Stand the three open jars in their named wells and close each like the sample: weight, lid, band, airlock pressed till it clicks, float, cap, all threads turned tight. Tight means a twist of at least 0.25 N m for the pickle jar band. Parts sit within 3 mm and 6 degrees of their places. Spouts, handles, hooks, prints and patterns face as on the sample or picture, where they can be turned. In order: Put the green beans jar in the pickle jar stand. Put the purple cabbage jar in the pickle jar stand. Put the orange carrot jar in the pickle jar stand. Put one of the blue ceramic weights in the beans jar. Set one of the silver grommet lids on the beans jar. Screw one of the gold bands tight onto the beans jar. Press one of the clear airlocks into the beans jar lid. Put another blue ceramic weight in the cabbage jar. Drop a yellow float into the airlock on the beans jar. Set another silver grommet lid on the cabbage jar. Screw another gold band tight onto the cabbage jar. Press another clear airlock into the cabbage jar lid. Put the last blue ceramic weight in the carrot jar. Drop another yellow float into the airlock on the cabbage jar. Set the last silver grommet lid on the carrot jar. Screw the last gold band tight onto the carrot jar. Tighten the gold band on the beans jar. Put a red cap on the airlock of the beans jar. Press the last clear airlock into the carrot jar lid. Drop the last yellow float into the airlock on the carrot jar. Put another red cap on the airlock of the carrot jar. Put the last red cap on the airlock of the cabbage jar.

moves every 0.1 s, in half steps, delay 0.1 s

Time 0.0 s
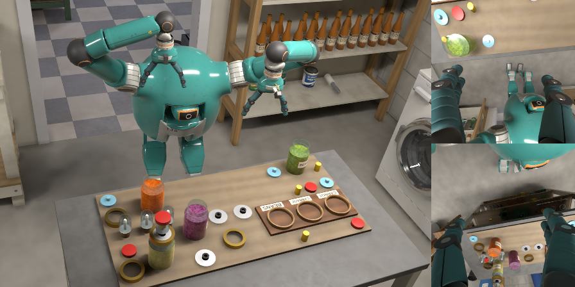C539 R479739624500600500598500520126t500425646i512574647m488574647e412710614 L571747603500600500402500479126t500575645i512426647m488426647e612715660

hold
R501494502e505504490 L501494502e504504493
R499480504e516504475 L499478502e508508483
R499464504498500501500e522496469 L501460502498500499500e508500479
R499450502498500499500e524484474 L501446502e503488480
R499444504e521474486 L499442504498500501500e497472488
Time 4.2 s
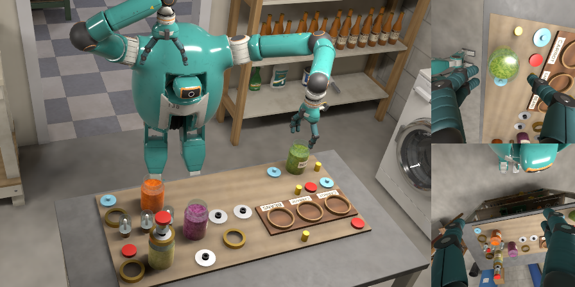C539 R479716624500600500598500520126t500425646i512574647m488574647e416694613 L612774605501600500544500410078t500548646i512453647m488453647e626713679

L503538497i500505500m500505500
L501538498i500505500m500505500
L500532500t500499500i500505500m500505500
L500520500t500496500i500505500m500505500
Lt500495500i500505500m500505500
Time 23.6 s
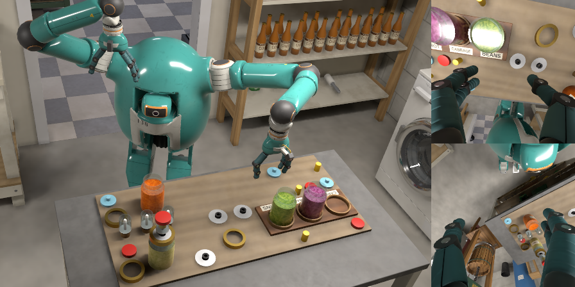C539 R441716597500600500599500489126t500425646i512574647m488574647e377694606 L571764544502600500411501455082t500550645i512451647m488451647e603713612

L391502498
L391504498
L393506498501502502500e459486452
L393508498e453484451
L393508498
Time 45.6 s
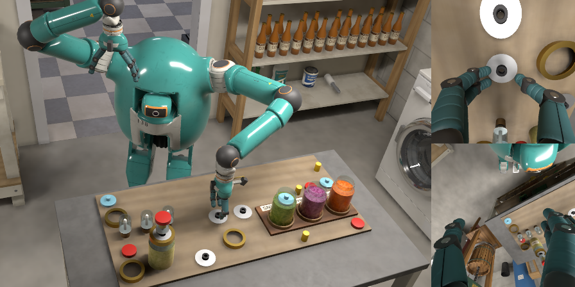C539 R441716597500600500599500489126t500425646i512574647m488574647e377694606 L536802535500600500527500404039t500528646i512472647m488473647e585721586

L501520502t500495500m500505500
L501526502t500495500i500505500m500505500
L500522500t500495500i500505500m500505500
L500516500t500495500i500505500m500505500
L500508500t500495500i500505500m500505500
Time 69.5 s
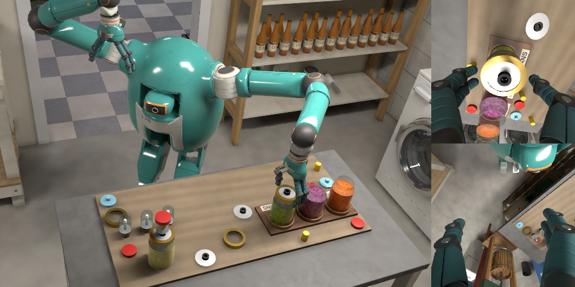C539 R436716612500600500594500465126t500425646i512574647m488574647e376694636 L590777535500600500441500581086t500553645i512450646m488450646e611718607

R500500500 L498500501500398500500
L500500500500398500500
L499500502500398500500
L499500502500398500500
L498500501500398500500
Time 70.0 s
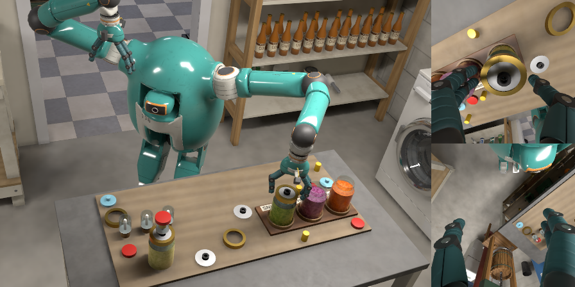C539 R436716612500600500594500465126t500425646i512574647m488574647e376694636 L589777535499600500400499500085t500552645i512450646m488450646e611718607

L498500501502398499500
L498500501502398499500
L498500499500398500500
L498500499500398500500
L498500499500398500500
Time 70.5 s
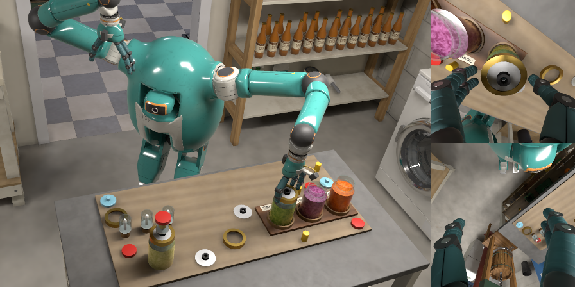C539 R436716612500600500594500465126t500425646i512574647m488574647e376694636 L589777535500600500441499419085t500552645i512450646m488450646e611718607

L498502499500400500500
L499500498500406500500
L499500498500416500500
L500500500502448499500
hold
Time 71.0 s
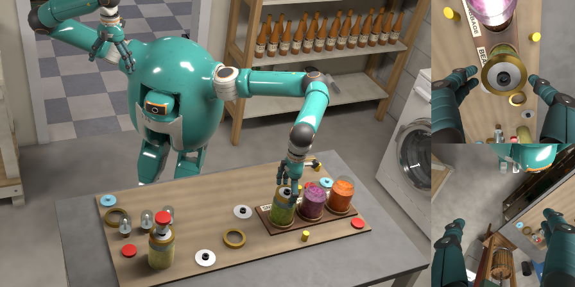C539 R436716612500600500594500465126t500425646i512574647m488574647e376694636 L589777535500600499520499402085t500552645i512450646m488450646e610718607

L500500500500498500500
hold
Lt500495500i500504500m500504500
L500502500t500487500i500512500m500512500
Li500512500m500512500
Lt500497500i500512500m500512500
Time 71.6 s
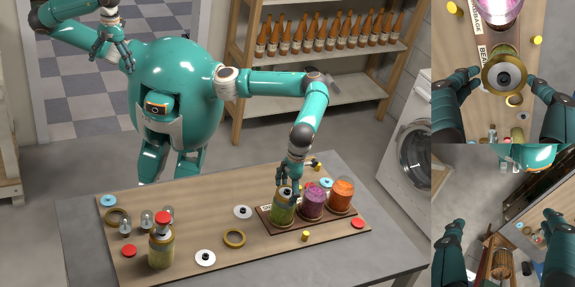C539 R436716612500600500594500465126t500425646i512574647m488574647e376694636 L589777535500600499523499403072t500545645i512457647m488457647e610718607

L500502500500504500500t500499500i500502500m500502500
L500500500500520500500t500484499i500511499m500509499
L500500500500542500500t500470495i500520497m500518497
L501500502500568500500t500468493i500523496m500521496
L503500503500588500500t500465491i500529494m500527495
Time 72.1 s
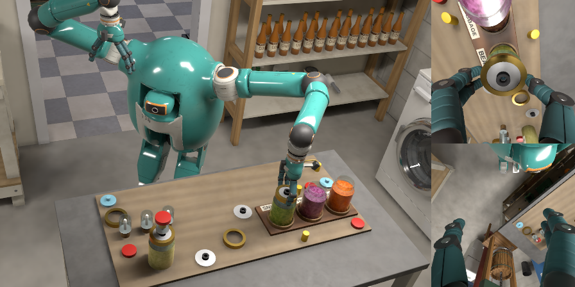C539 R436716612500600500594500465126t500425646i512574647m488574647e376694636 L589777535500600499501499400065t500543646i512460647m488461646e610718607

L503500503500596500500m500527494
L502500501500598500500
L504500499500598500500
L504500499500598500500
L502500499500600500500
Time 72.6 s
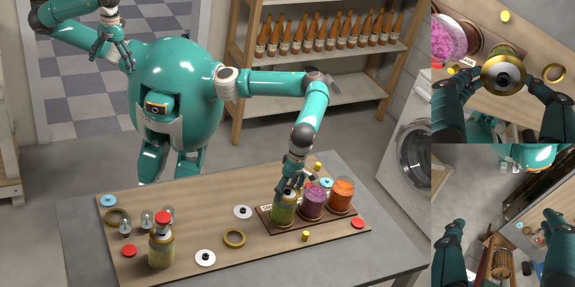C539 R436716612500600500594500465126t500425646i512574647m488574647e376694636 L589778535500600500418500443065t500542645i512460647m488461646e610717607

L502502499498600501500
L501504498499598502500
L501508498500596500500
L499512496500584500500
L499514496500568500500
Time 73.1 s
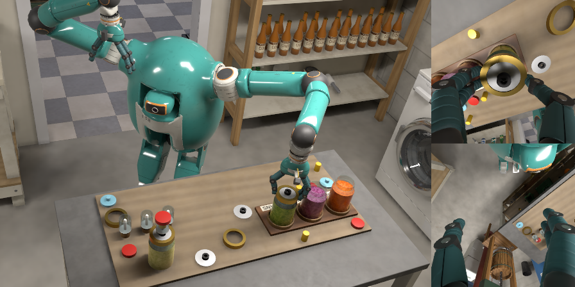C539 R436716612500600500594500465126t500425646i512574647m488574647e376694636 L590778535500600500402500519065t500542645i512460647m488461646e610717607

L499518496501552502500
L499520496502538501500
L499520498502532499500
L499520496502532499500
L499520496502532501500
